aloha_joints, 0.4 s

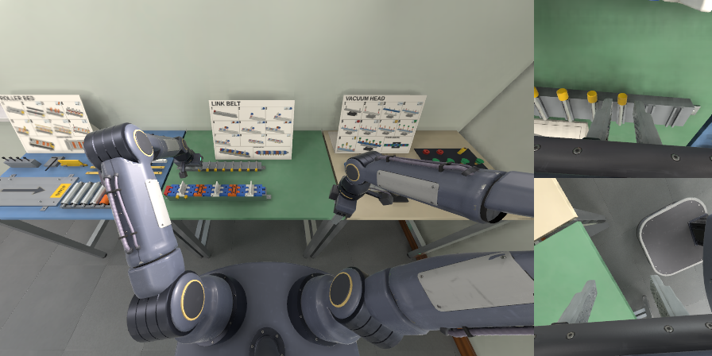R joints 26 5 30 127 -28 54 -46, 321 -233 191, 0 0 -100, -93 37 0, 67. L joints 7 51 -16 76 -2 29 -17, 627 349 53, 33 0 -94, 0 100 0, 26. Torso joints 584. Base. Head 0 53. Camera 47 0 740, 60 0 -80, 0 -100 0
[0.130, 0.895, -0.272, 1.326, -0.034, 0.509, -0.296, 0.23, 0.445, 0.084, 0.529, 2.215, -0.493, 0.949, -0.799, 0.61, 0.584, 0.000, 0.000, 0.000, 0.000, 0.925]

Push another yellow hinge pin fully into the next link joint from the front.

[0.132, 0.903, -0.271, 1.327, -0.033, 0.497, -0.297, 0.23, 0.445, 0.085, 0.529, 2.214, -0.494, 0.950, -0.799, 0.61, 0.584, 0.000, 0.000, 0.000, 0.003, 0.923]
